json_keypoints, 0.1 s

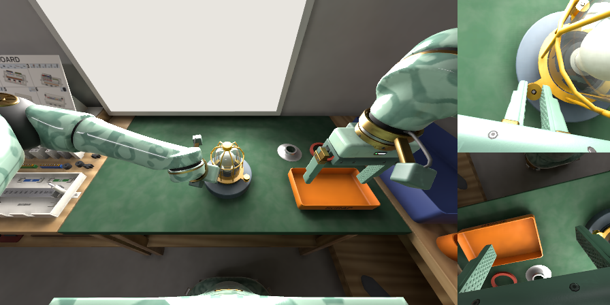R 339 -234 243, 0 0 -100, 0 100 0, 110. L 454 75 71, 43 -9 -90, -24 -97 -1, 19. Base. Head 0 49. Camera 162 -1 527, 66 0 -75, 0 -100 0
{"right": {"points": [339.5, -234.0, 362.9, 339.4, -298.9, 242.8, 339.4, -168.9, 242.9]}, "left": {"points": [402.8, 86.1, 178.7, 449.2, 56.1, 70.5, 458.6, 93.5, 71.0]}, "base": [0.0, 0.0, 0.000], "head": [-0.001, 0.851]}

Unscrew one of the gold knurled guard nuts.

{"right": {"points": [339.2, -233.5, 363.0, 339.2, -298.5, 243.0, 339.2, -168.5, 243.0]}, "left": {"points": [408.8, 102.8, 178.5, 439.0, 53.5, 69.9, 467.5, 98.9, 70.5]}, "base": [-0.1, 0.0, -0.001]}
